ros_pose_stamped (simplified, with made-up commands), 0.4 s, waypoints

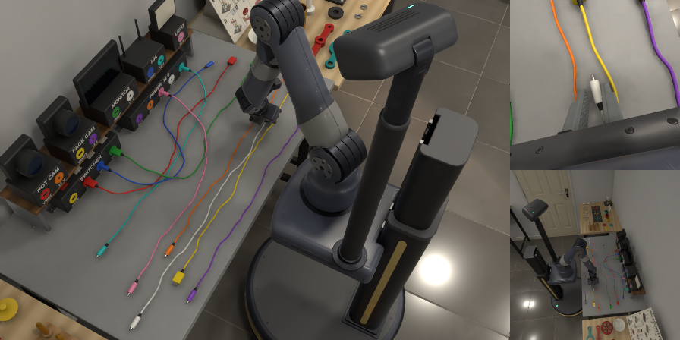R 351 -197 15, 0 -49 -87, -100 0 0, 20. Base. Camera -123 783 1320, 26 -50 -83, -88 -47 0
pose: {position: {x: 0.3511, y: -0.1973, z: 0.0154}, orientation: {x: 0.685, y: -0.683, z: 0.180, w: 0.180}}
gripper: {position: 0.0199}
base: {forward: 0.0000, left: 0.0000, turn_left: 0.000}

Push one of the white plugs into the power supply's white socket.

pose: {position: {x: 0.3515, y: -0.1972, z: 0.0151}, orientation: {x: 0.685, y: -0.683, z: 0.180, w: 0.179}}
gripper: {position: 0.0000}
base: {forward: 0.0002, left: 0.0000, turn_left: 0.000}
